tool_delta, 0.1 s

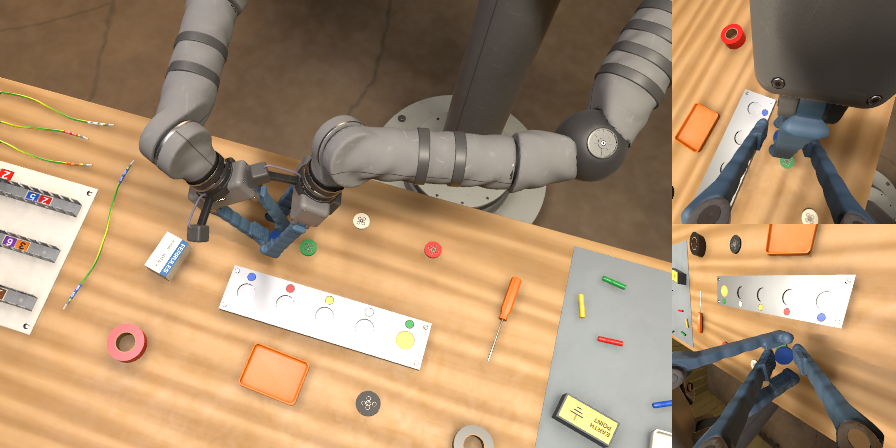R -113 1065 396, 47 86 -21, -88 47 -4, 28. L -111 1065 396, -48 86 -16, 6 21 98, 50. Camera 1147, -1 93 36, 100 1 0

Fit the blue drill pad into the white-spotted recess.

R500500500500500500497 L500500500500500500476
